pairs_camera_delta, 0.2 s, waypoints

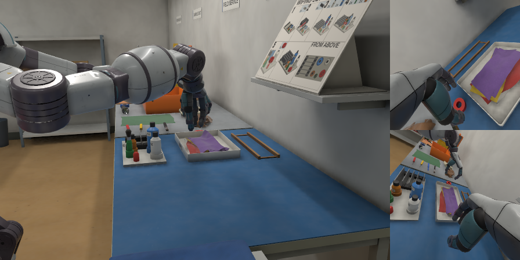R -4 -24 1236, 1 97 25, 31 -24 92, 44, tips 21 26 153, 30 90 154, 5 90 154. L -1 -80 1694, 1 97 24, -99 -2 12, 72, tips 21 -12 153, 30 -104 154, 5 -105 154. Base. Camera 455, -2 -97 -25

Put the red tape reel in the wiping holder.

R: position x=+0 y=+0 z=+0 grip=+1 thumb thumb_x=+0 thumb_y=+0 thumb_z=+0 index index_x=+0 index_y=+0 index_z=+0 | L: position x=+18 y=+9 z=+18 rotation rx=+0.6 ry=-0.2 rz=-0.7 grip=+1 thumb thumb_x=+0 thumb_y=+0 thumb_z=+0 index index_x=+0 index_y=+0 index_z=+0 middle middle_x=+0 middle_y=+0 middle_z=+0 | base forward=+0 left=+0 turn_left=+0.0
